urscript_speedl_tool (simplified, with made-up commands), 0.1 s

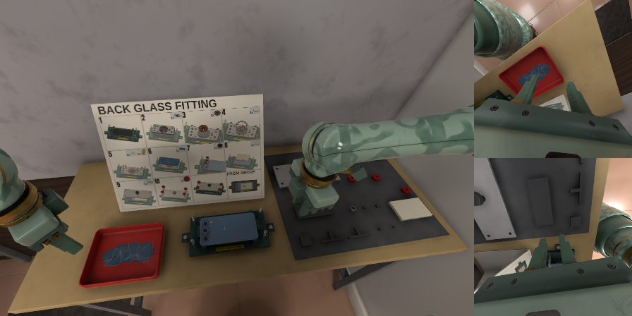R 158 457 245, -1 100 0, 26 0 -97, 24. L -347 418 152, 0 100 -1, -79 1 62, 56. Base. Head -7 49. Camera 546, 0 75 66, 100 0 0

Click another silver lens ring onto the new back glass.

right: speedl(in_tool([0.271, 0.033, 0.006, 0.04, -0.05, -0.19]), a=5)
right: rq_move(199)
left: speedl(in_tool([0.000, 0.000, 0.000, 0.00, 0.00, 0.00]), a=5)
left: rq_move(124)
set_base([0.000, 0.000, 0.00])
set_head([0.00, 0.00])
